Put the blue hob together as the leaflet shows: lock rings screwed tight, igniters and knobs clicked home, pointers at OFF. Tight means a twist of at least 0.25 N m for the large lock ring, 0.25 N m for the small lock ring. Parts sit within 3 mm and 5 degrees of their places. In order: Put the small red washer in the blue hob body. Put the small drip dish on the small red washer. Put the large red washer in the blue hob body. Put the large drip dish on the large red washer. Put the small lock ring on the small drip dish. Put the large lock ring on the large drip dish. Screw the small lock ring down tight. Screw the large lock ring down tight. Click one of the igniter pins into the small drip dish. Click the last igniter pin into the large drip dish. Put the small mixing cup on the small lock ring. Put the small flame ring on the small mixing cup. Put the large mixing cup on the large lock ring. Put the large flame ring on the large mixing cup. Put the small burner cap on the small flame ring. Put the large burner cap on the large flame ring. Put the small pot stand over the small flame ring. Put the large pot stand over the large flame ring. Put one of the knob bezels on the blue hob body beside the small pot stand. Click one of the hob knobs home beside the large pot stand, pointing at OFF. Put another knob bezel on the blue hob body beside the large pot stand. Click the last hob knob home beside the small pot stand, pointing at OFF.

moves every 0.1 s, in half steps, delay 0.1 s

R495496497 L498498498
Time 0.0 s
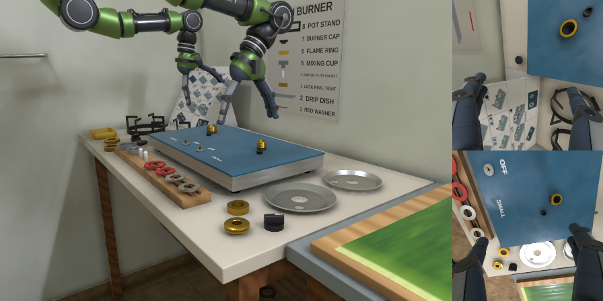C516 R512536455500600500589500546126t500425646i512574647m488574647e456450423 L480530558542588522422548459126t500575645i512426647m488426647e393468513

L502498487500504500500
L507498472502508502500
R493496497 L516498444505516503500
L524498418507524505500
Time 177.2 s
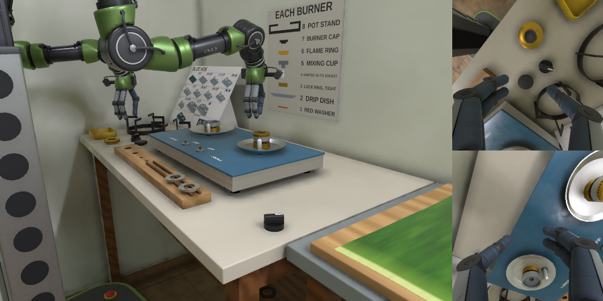C516 R523545517501600499462499407049t500466645i512532647m488532646e443495456 L407550558501600500526500596061t500540645i512462647m488462647e319488520

R497544529 L409588523500488500500
R498528513 L443578512
L471562507
L486538503
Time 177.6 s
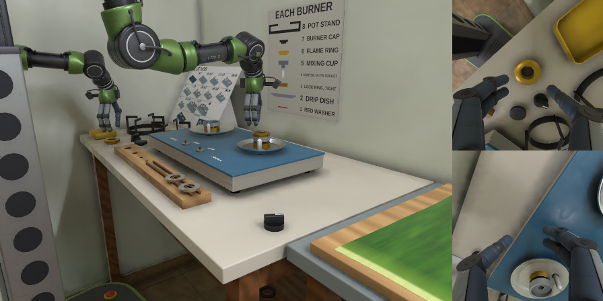C516 R522552524501600500467500405049t500466645i512532647m488532646e445495458 L391563563501600499518500598061t500540645i512462647m488462647e313484508

hold
hold
hold
hold
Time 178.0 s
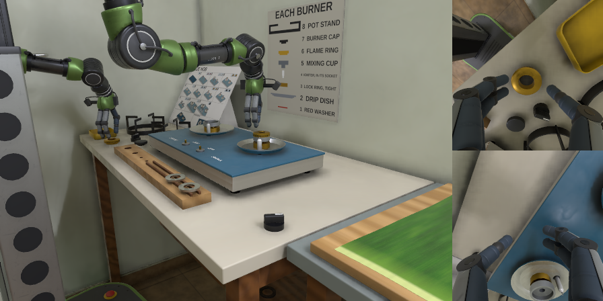C516 R523553524501600500467500405049t500466645i512532647m488532646e445495459 L390567563501600500517500598061t500540645i512462647m488462647e314484507

hold
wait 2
L500514498
L502526498502500502500
L501534496
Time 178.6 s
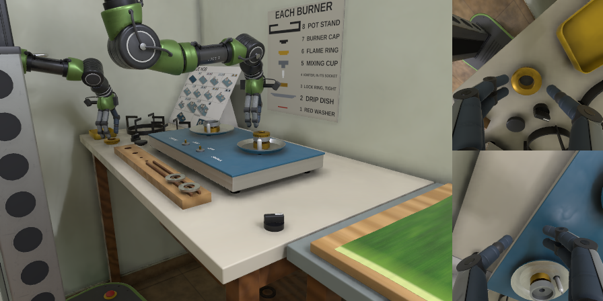C516 R523553524501600500467500406049t500466645i512532647m488532646e445495458 L390568563500600500517500598061t500540645i512462647m488462647e314484507

L502532498t500496500i500504500m500504500
L500524498t500495500i500505500m500505500
Lt500495500i500505500m500505500
L498506498t500495500i500500499m500505500
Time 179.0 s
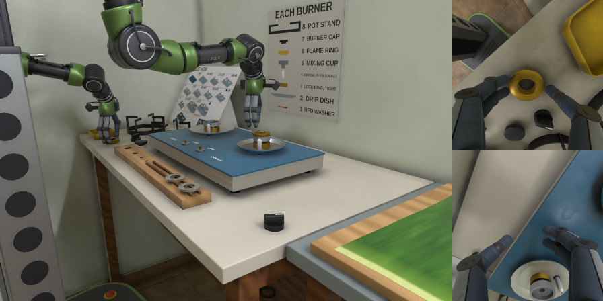C516 R523553524501600500467500406049t500466645i512532647m488532646e445495458 L390573563500600501517499598056t500537645i512464647m488464647e315485509

Lt500498500i500502500m500502500
Lt500494499i500506499m500505499
L498498498t500489498i500509499m500508499
L500480498i500509499
L506454497t500488498i500510499m500509499
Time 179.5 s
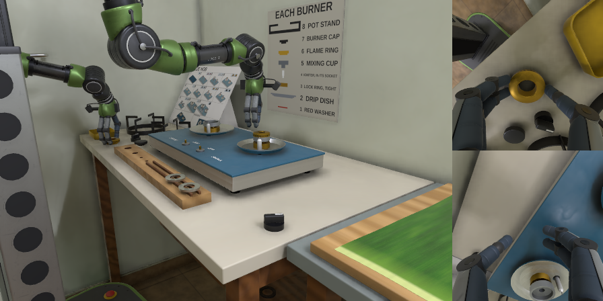C516 R523553524501600500467500406049t500466645i512532647m488532646e445495458 L390573563500600501517499598053t500535645i512465646m488466647e316485509

L523420492
L543394482500502500500t500489498m500509498
L576384472500508500500
L607388460500516500500
